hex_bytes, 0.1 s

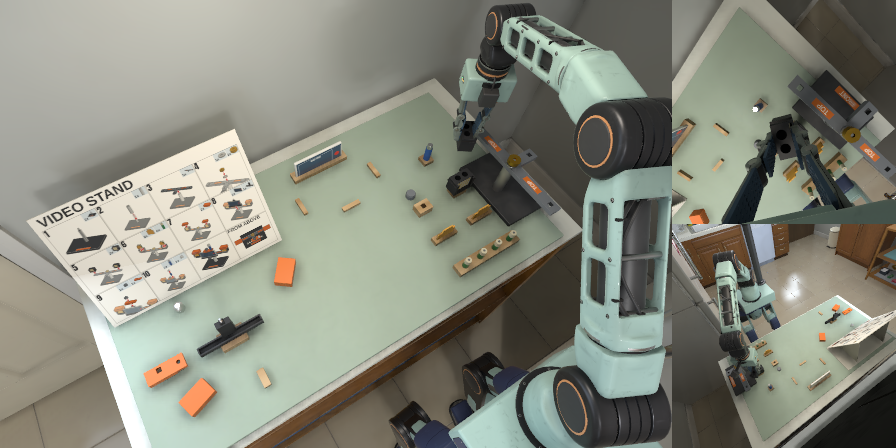R 300 796 668, -1 100 -1, 100 1 -5, 26. Base. Camera 987, 0 88 47, 100 0 0

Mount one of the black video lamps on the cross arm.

8A58B77BE8087FE635FFF800800800
